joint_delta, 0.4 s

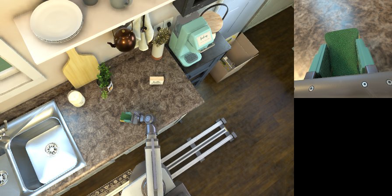R joints 29 24 14 62 -78 97, 544 -96 972, 61 65 -45, 73 -69 0, 45. Torso joints 585. Base. Camera 257 -9 2326, 23 -20 -95, -54 -84 4

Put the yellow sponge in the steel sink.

R461496496497533517499 B500500500
